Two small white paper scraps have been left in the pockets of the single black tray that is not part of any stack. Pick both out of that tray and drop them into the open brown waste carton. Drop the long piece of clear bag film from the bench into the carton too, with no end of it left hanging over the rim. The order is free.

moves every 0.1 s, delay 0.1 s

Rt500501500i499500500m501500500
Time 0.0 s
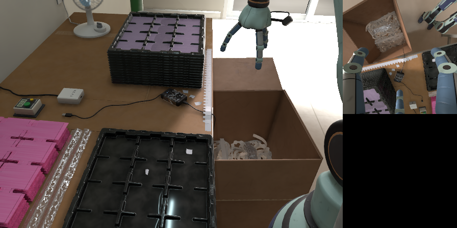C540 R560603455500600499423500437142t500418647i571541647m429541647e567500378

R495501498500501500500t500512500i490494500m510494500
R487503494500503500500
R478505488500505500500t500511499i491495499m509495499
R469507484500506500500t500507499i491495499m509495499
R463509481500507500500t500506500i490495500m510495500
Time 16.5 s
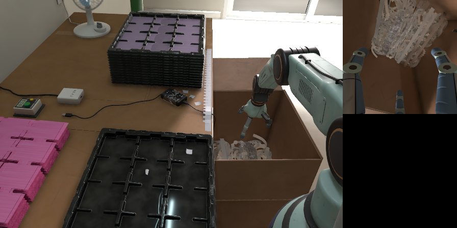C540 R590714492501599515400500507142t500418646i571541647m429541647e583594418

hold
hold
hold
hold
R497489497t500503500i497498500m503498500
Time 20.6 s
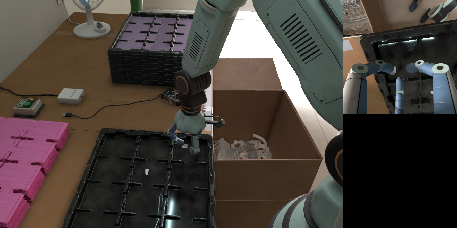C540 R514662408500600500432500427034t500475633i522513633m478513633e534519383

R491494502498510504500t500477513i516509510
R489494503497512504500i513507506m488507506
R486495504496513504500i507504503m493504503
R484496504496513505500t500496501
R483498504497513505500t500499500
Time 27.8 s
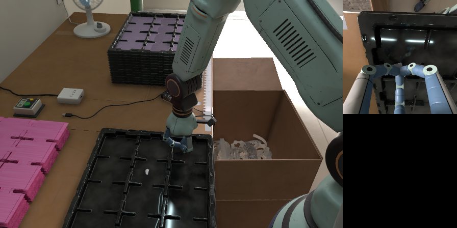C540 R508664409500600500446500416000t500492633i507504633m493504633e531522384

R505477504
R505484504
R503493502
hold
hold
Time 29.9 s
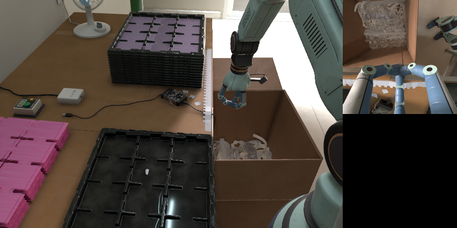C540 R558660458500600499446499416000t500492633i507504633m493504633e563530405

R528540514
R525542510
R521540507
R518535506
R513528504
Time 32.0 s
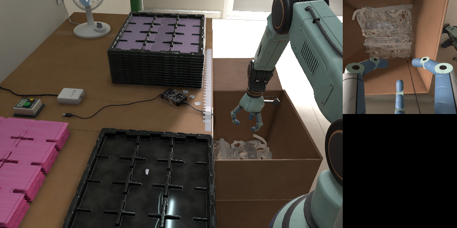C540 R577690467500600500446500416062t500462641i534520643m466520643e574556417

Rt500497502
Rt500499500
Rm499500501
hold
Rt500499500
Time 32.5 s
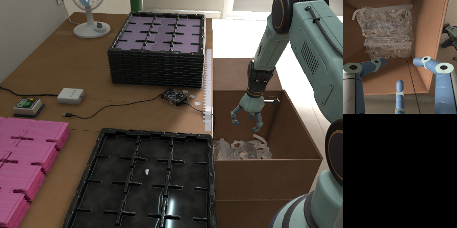C540 R577690467500600500446500416066t500459643i535521643m464521643e574556417

hold
hold
R497489498t500506496i490494490m510494489
R495476496t500512491
R493465494t500513490i491495491m509495490
R491457492i493496496m508495496
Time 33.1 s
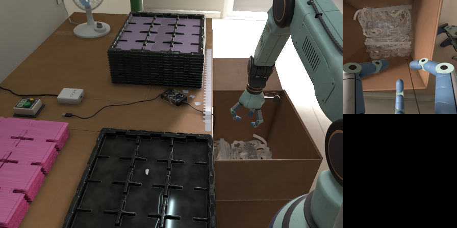C540 R575681465500600500446500416044t500469635i526515634m474515634e572548415

R488452490i494497499m505497499
R485452488t500502499m504497500
R480456483t500504500m502499500
R474461479t500496502i497498499m503499499
R468468474t500503498i492495496m509495496
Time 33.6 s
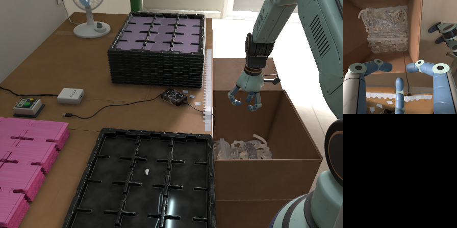C540 R567659459500600501446500416032t500475633i520512633m479512633e568530406

R464477470t500502499i498498499m502499499
R462487468t500507497i496497498m504497498
R460494467t500502501i504502502m496502502
R459499466
R459502467i504503502
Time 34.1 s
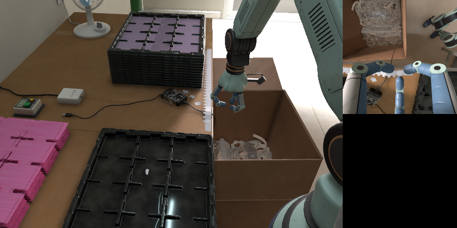C540 R545650440500600500446501416026t500478632i517510632m482510632e556516392

R459502466
R459502466
R459502466
R459502466
R459502466
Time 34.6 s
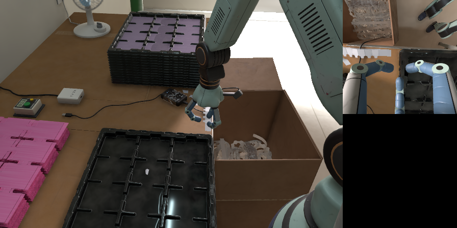C540 R524652422501600500446501416029t500477633i519511633m481511632e544513384

R460502466
R459502466
R459501466
R460501467
R460502467
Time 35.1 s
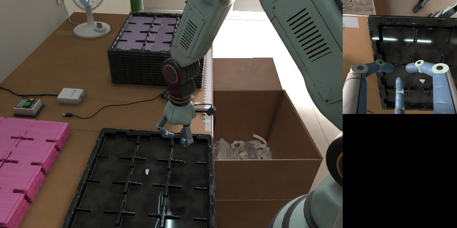C540 R504652405501600500446501416029t500477633i519511633m481511632e534513377

R459504466
R461507467
R469513473
R478518481
R487519490
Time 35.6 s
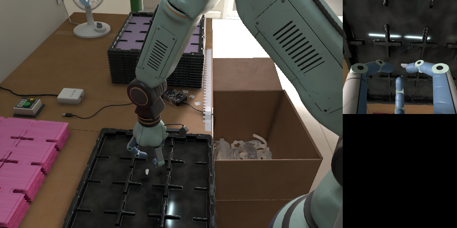C540 R484658388501600500446501416029t500477633i519511633m481511632e520519368

R495516495
R499509499
hold
hold
hold
R500507500
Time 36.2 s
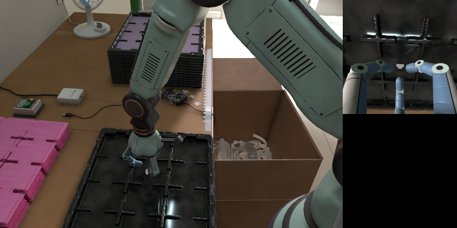C540 R483662387500600500446500416029t500477633i519511633m481511632e518522369

R499515500
R499516501
R499512501
R500506500
R500502500
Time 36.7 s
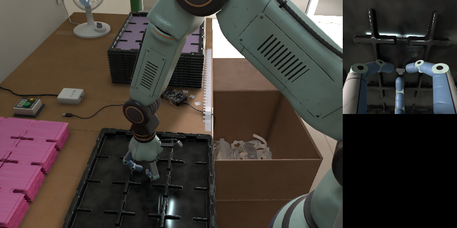C540 R482668387501600500446500416029t500477633i519511633m481511632e515527370

hold
hold
Rt500506500i496497500m504498500
hold
Rt500506500i496497500
Rt500504500i495497500m504498500
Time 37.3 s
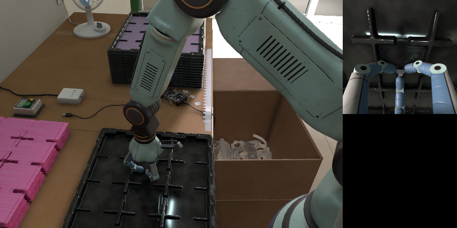C540 R482669387500600500446500416020t500483633i516509633m484509632e515527370

Rt500504500m504498500
Rt500504500i495498500
Rt500504500i495498500m504498501
Rt500505500i495497500m504498501
Rt500505500i495497500m504497500
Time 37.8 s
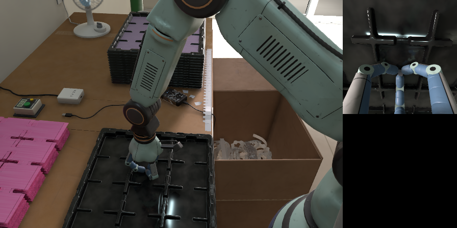C540 R482669387500600500446500416009t500488633i510506633m488507633e515527370

Rt500500499i495497500m501499500
Ri495497500m500499499
Rt500503498i498499498m504497497
Rt500505498i497499496m507496495
hold
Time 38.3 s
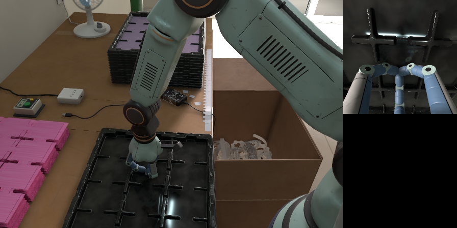C540 R482668387500600500446500416003t500490632i506503632m489506633e515527370

R500500500t500503499i499500499m504498498
R500496500
R500490500m502499499
R501482500t500501499
R502476501
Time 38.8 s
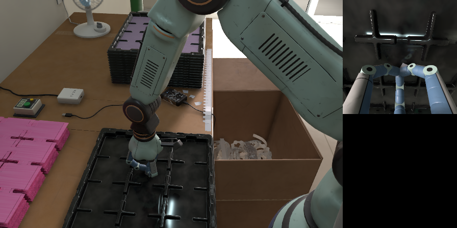C540 R482665387500600500446500416000t500492632i506504632m492505632e516525370

R504475503
R506479505t500502499i498498498
R504488504i497498498m503498498
Rt500503499m504498498
Rt500501499i498499499m502499499
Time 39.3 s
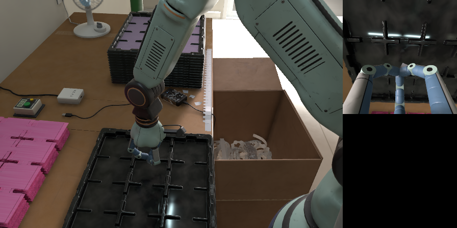C540 R484656389500600500446500416000t500492632i506504631m492504632e522517368

Rt500502499
R502500501t500501499
R509500508
R518499518
R527499527t500502499m502499498
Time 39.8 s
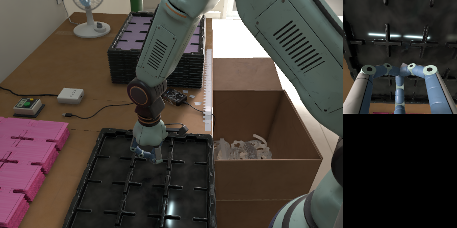C540 R488655392500600500446500416000t500492632i506504632m492504632e524517370

R534499533i497498498m503498498
R538499536t500503499
R539499538t500502499i498499499m502499499
R541499540i497498498m503498498
R541499539t500501499i498499499m502499499
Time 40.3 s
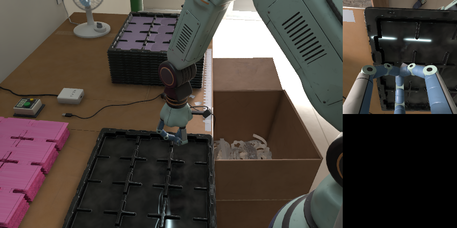C540 R508655412500600500446500416000t500493632i506504632m492504632e535516380

R540499538
R540499539
R541498540t500502499i498498499m502499498
R540498539i497498498m503498498
R541498539t500503498m504498497
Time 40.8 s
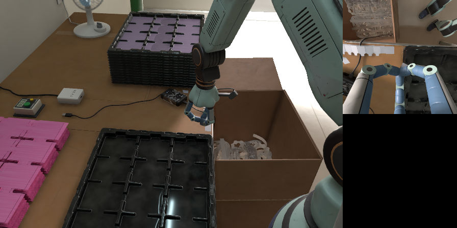C540 R527654431500600499446499416000t500492632i506504632m492504632e545517389

R540500538i496497497
R540501538i497498498m503498498
R540504538m504498497
R540511535i496498497
R540518532
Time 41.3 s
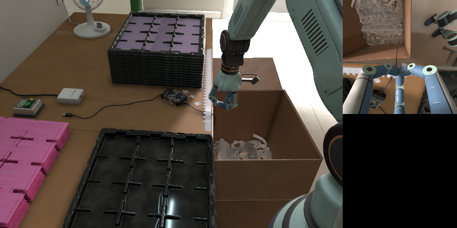C540 R551656454500600499446499416000t500493632i506504632m492504632e559525401

R539527527
R536534522
R532541517
R528545513i497498498m503498498
R523544508
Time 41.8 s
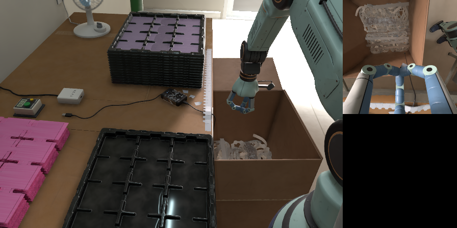C540 R568673464500600499446499416000t500493632i506504631m492504632e568539411

R520539506m504498497
R515531504
R511522503t500502499i498498499m502499498
R506512501m502499499
hold
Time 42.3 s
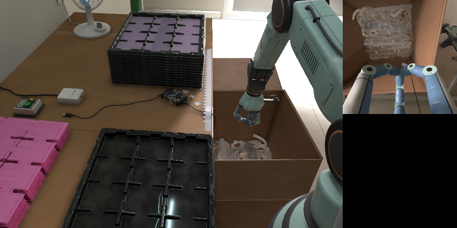C540 R577690467500600499446499416000t500492632i506504632m492504632e573556417

hold
Rt500502499
Rt500501499i498499499
Rt500495503i505503503m496503503
Rt500480509i519511509m483510508
Rt500468511i527515511m474515510
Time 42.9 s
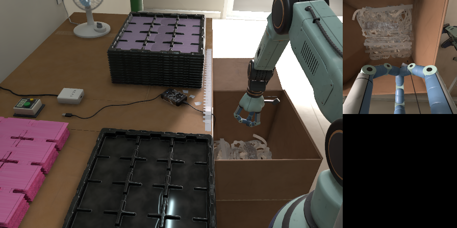C540 R577690467500600500446500416004t500490634i508505633m491505634e574556417

Rt500476507i525514508m476514508
Rt500484503
hold
Rt500496500
Rt500499499
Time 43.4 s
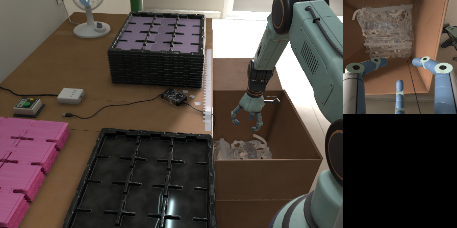C540 R577690467500600500446500416064t500460644i534520643m465520643e574556417

hold
hold
Rt500499500
hold
hold
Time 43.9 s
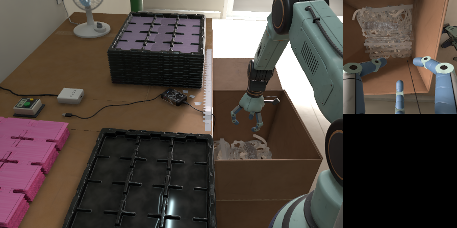C540 R577690467500600500446500416066t500459643i535520643m464521643e574556417

R500489500t500488504i510506504m490506504
R500478500t500477504i521512504m480512504
R500467500t500467503i529517503m472516503
R500460500t500470500i526515500m474515500
R500455500t500482500i518510499
R500453500m491505499
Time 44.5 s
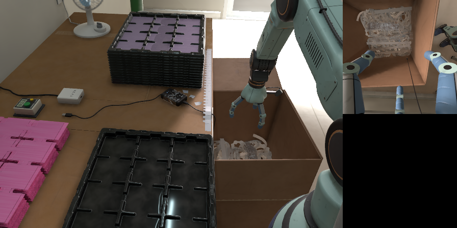C540 R577677467500600500446500416129t500426647i563536648m438536648e573546414

R500457500t500497500
R501463500t500498499
R501470500t500499499
R500479500
R499489500
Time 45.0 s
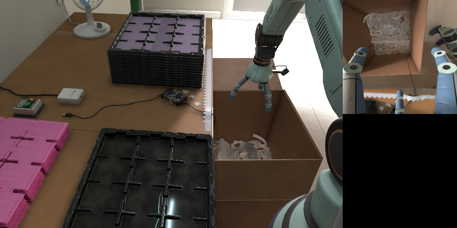C540 R577655467500600500446500416142t500418647i571541647m429541647e574530407

hold
hold
hold
hold
hold
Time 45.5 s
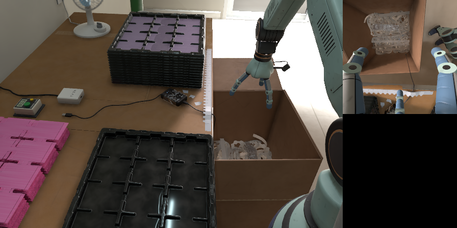C540 R577653467500600500446500416142t500418646i571541647m429541647e573528406

hold
hold
hold
hold
hold
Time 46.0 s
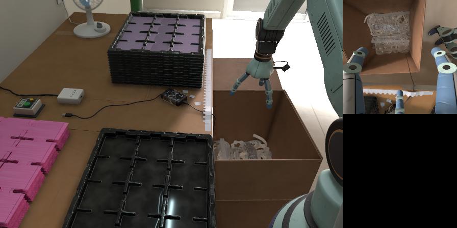C540 R577653467500600500446500416142t500418646i571541647m429541647e573528406

done
